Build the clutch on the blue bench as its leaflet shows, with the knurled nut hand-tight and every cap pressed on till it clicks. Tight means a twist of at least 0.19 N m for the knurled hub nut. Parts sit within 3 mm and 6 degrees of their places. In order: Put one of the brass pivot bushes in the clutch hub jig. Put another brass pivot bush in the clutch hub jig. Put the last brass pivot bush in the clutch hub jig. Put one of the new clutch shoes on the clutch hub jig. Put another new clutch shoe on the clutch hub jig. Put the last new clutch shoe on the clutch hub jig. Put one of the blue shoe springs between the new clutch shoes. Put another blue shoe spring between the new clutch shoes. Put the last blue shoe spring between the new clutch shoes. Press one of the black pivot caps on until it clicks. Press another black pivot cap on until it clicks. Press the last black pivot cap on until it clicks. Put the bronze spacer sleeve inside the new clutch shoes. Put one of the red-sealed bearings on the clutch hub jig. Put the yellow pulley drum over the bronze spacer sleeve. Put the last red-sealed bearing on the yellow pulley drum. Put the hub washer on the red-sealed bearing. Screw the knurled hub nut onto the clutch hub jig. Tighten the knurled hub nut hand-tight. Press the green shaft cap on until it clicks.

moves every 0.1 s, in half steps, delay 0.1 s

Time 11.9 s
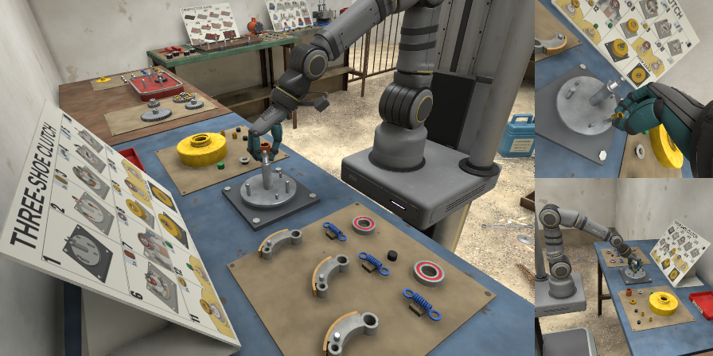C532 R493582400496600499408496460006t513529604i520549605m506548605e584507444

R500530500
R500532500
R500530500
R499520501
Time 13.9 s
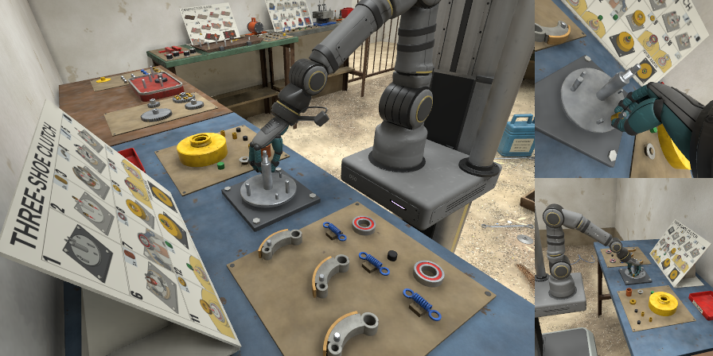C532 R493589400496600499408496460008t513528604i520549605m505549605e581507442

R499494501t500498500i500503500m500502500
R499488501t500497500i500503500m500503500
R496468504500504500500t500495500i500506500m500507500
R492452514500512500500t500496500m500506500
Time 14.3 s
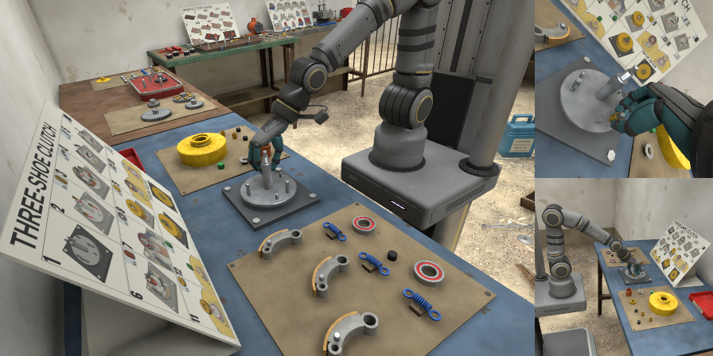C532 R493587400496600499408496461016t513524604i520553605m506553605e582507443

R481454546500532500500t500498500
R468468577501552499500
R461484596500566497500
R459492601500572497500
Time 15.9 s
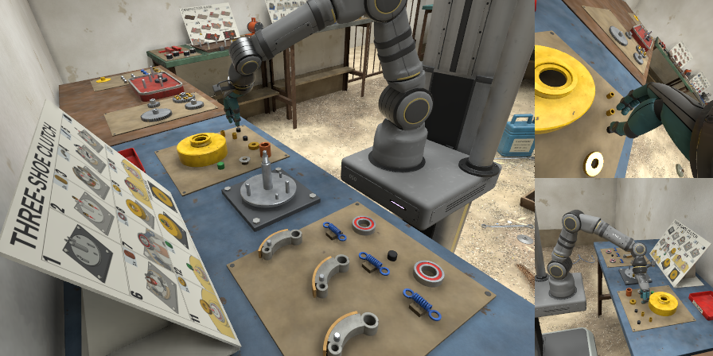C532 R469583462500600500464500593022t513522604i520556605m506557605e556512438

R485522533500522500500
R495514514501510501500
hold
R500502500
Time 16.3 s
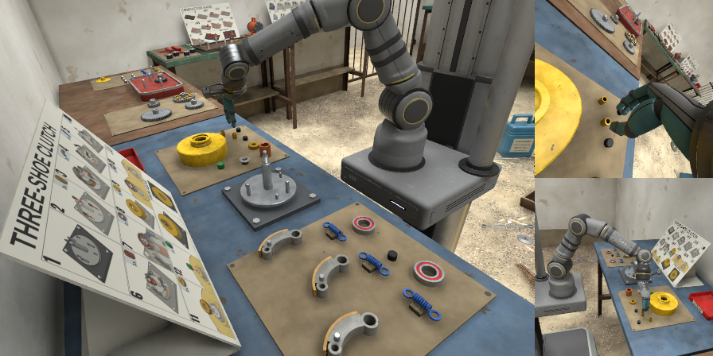C532 R467586466500600500473500596022t513522604i520556605m506557605e552515438

hold
hold
R500514497
R500530497
R500542497
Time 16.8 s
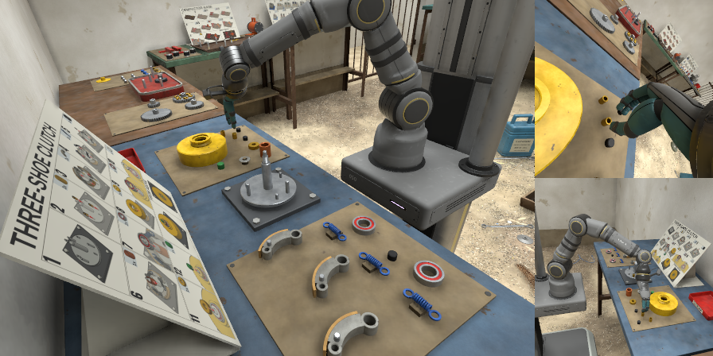C532 R467587466500600500473500596022t513522604i520556605m506557605e551515438

R499540499
R499532499
R500520500
R500510500
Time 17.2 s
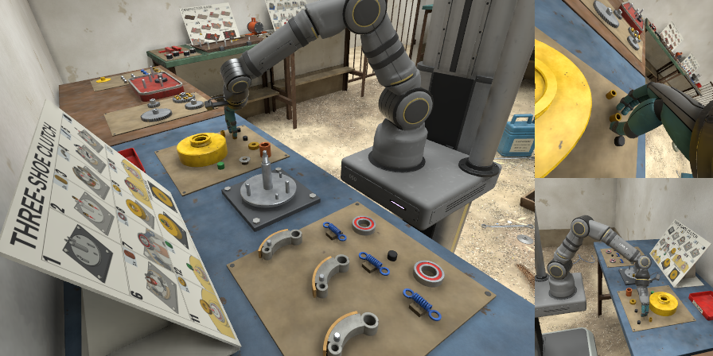C532 R467594465500600500473500596022t513522604i520556605m506557605e549516438

hold
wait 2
Rt500505500i500496500m500495500
R500500500
Ri500495500m500495500
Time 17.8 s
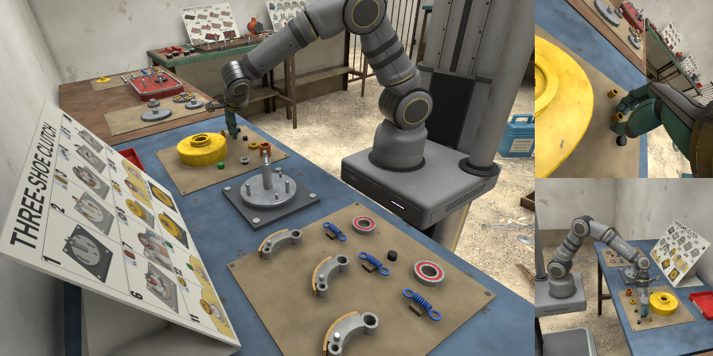C532 R467595466500600500473500596018t513524604i520555605m506555605e549516437

Rt500504500i500495500m500495500
Rt500504500i500495500m500495500
Rt500504500i500495500m500495500
Rt500500499i500498500m500499500
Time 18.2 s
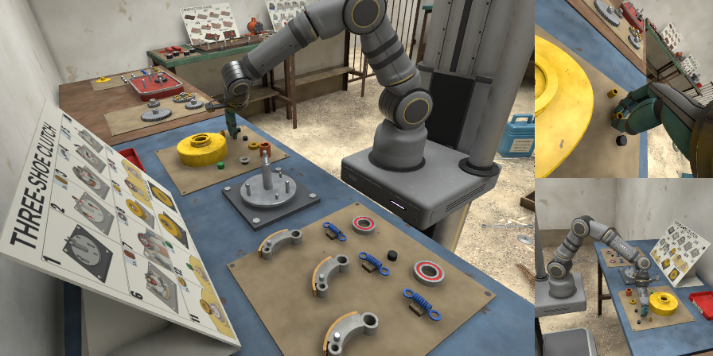C532 R467595466500600500473500596009t513528605i520550606m506550606e549516437

Rt500505498i500498499m499498498
Rt501509497i499497498m499496497
Rt501512496i499496498m499495497
Rt501511497m500495498
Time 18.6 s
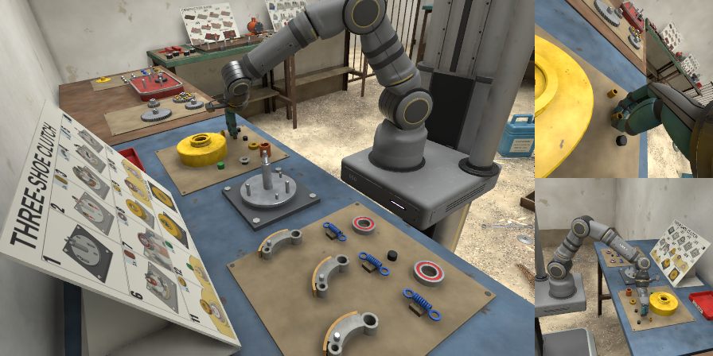C532 R467595466500600500473500596008t513528604i520549605m505549605e549516437

Rt501510497
R499498499
R499496499
R500484492500498500500
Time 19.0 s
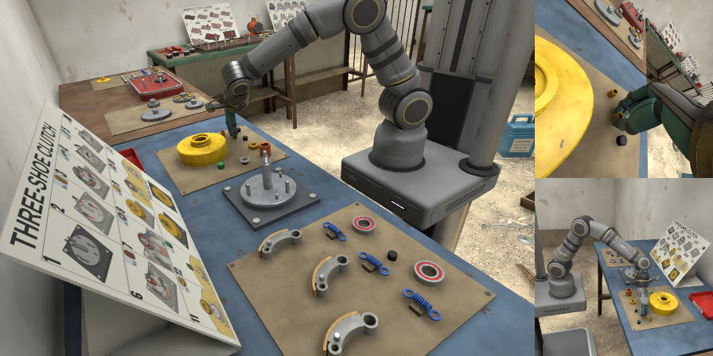C532 R467595465500600500473500596007t513529604i520549605m505549605e549516437

R504466479500494500500
R509454453500488500500
R515452420500480500500
R520458395499474499500
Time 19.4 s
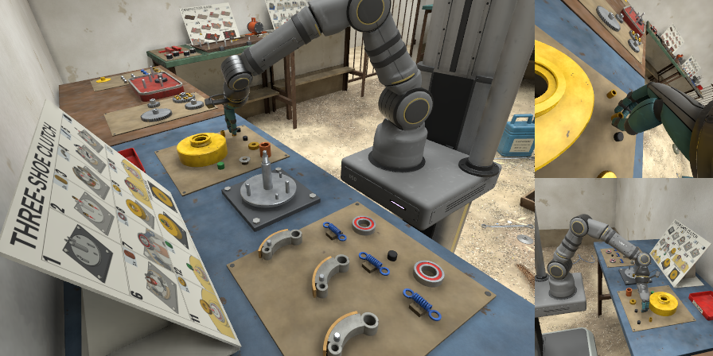C532 R468590462500600500470500595007t513529604i520549605m505549605e552514437

R523464381499470499500
R522470375499468499500
R522472375500466500500
R522474375500466500500
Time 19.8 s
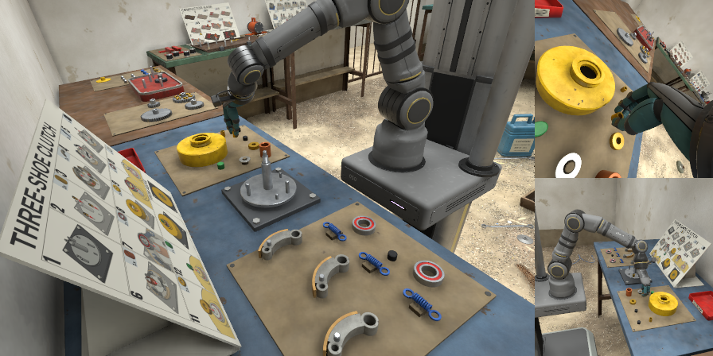C532 R472583442500600500454500589007t513529604i520549605m505549605e559511435

R522472375500464500500
R522472375499464499500
R521472376499464499500
R521474376500464500500
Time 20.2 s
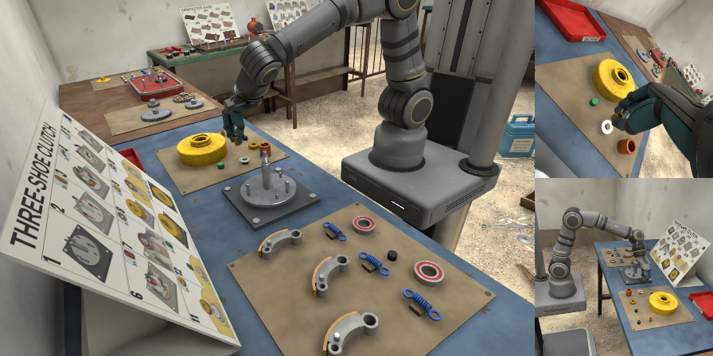C532 R476578419500600500435500576006t513529604i520549605m505549605e564510433

R522476375500466500500
R522484375500468500500
R523496378499470499500
R519514399499474499500
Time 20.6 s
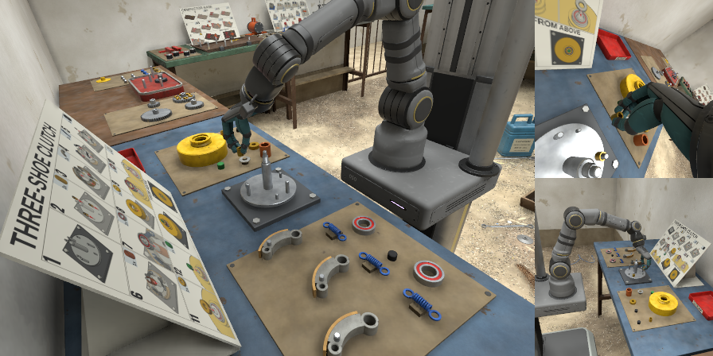C532 R480574397500600500421500561006t513530604i520549605m505549605e564511429

R512532429499480499500
R506536462500488500500
R504528484500494500500t500509497i499495498
R501514496
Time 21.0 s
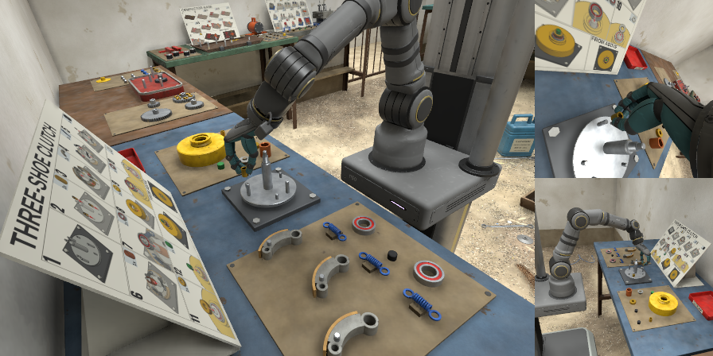C532 R483578382501600500413500550006t513530604i520549605m505548605e561513425

hold
hold
hold
R499504501503500503500
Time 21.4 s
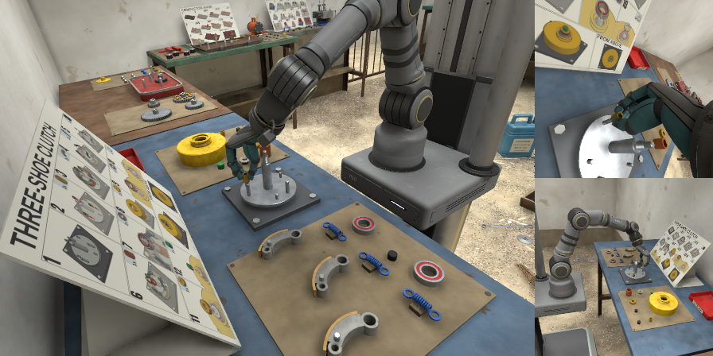C532 R483580382500600500413500549006t513530604i520548605m505549605e561513424

R500508500506500506500
R501514501
R501518501
R501524501
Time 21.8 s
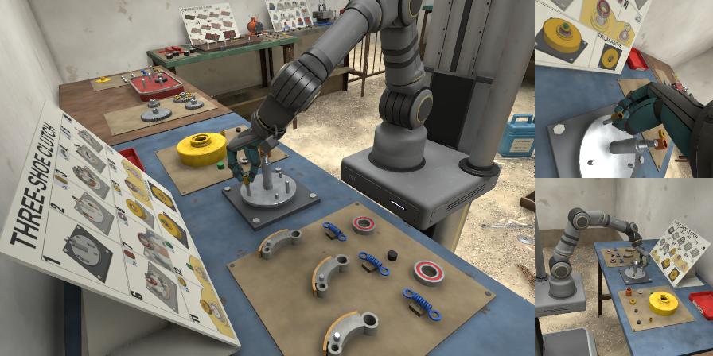C532 R483582382498600503413497549006t513530604i520548605m505549605e561513424

R500530500
R499532501
R499530501
R499520501
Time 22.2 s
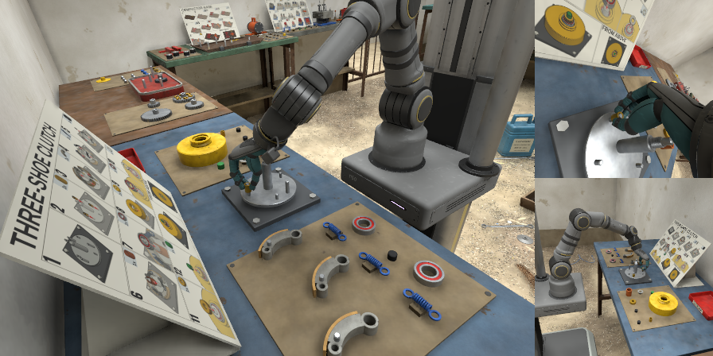C532 R483587382498600503413497549006t513529604i520548605m505548605e560513423

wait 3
Rt500507498i499497499m500497499
R499502501t500502500i500499500m500499500
R499500501t500499500i500501500m500501500
Rt500499500i500501500m500501500
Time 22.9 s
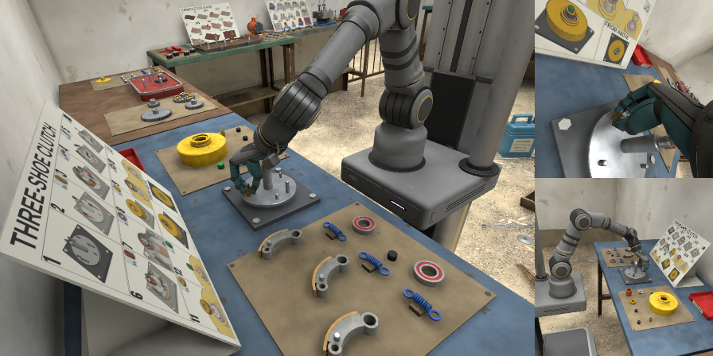C532 R483589382498600503413497549008t512528604i520549605m505549605e560514422

R500494500t500498500i500502500m500502500
R500486500t500498500i500503500m500503500
R499464501500502500500t500495500i500505500m500507500
R496444510500504500500i500505500m500506500
R487436540500512500500
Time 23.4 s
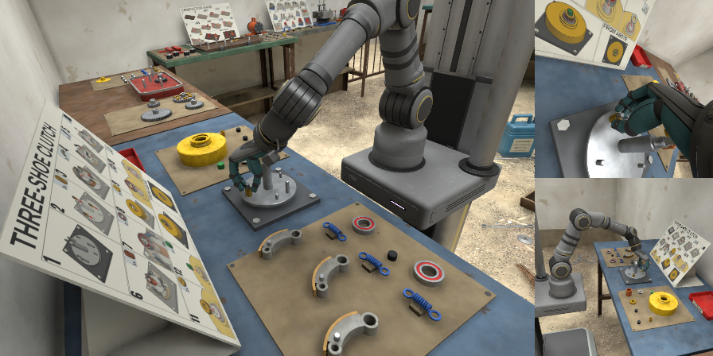C532 R483586382498600503413497549014t512525604i520552605m505553605e560513423

R478442573500518500500i500502500
R470462601499524499500
R466482614499528499500
R465498621499530499500
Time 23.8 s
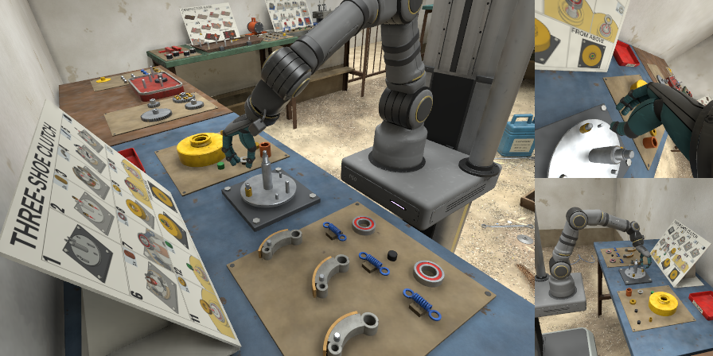C532 R480576392498600503418497557021t512522604i520556605m505557605e563511427

R463506623500530500500
R465510624500532500500
R465510624499532499500
R463510623499534499500
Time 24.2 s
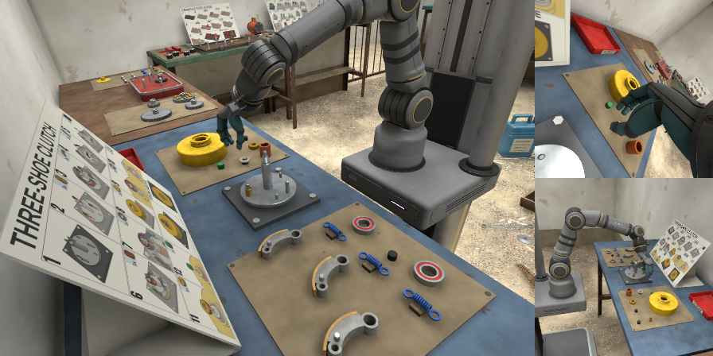C532 R474577414499600502430498572021t512522604i520556605m505557605e562511431

R463508623500532500500
R465510621500532500500
R465510621499532501500
R466510622499532501500
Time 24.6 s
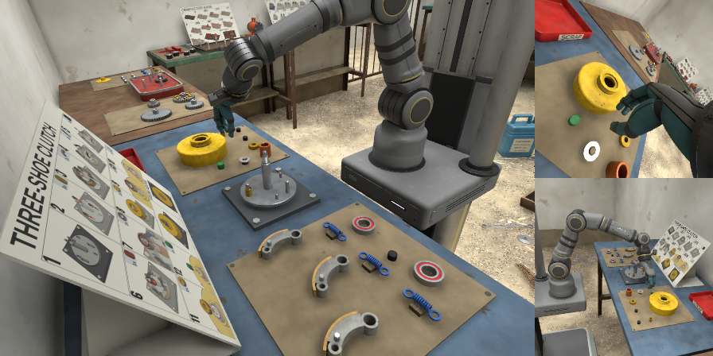C532 R467578436500600501446499584021t512522604i520556605m505557605e558512433

R466510622500530500500
R466514620500528500500e451524525
R467518613500526500500
R474524591499520501500
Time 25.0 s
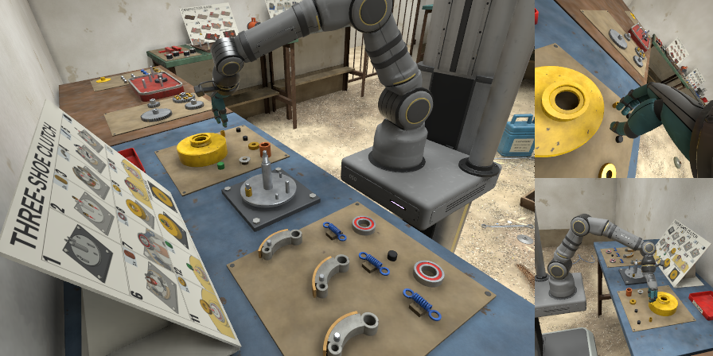C532 R461581457501600500463500593021t512522604i520556605m505557605e550516436

R482528563500514500500
R490524534
R495514514
hold
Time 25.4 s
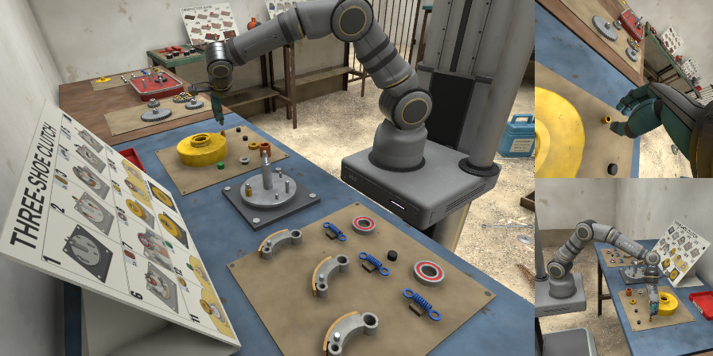C532 R458585471501600500473500596021t512522604i520556605m505557605e543520439

hold
hold
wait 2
R500516500
R500532500
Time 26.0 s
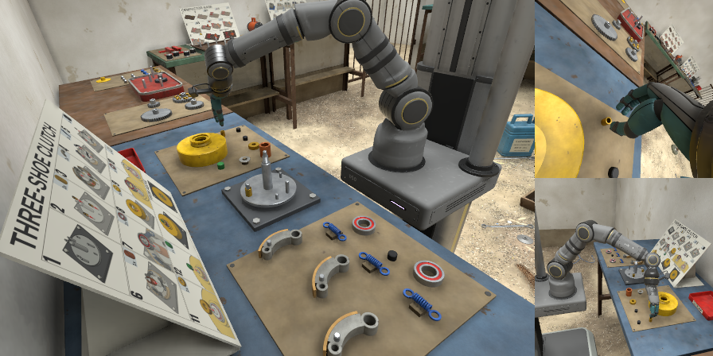C532 R458586471501600500473500596021t512522604i520556605m505557605e543520439

R500542500
R500540500
R500530500
R500520500
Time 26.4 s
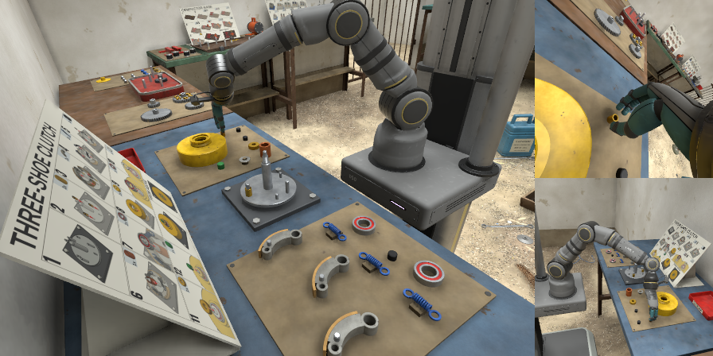C532 R458592471501600500473500596021t512522604i520556605m505557605e541521439

hold
R500504500
hold
hold
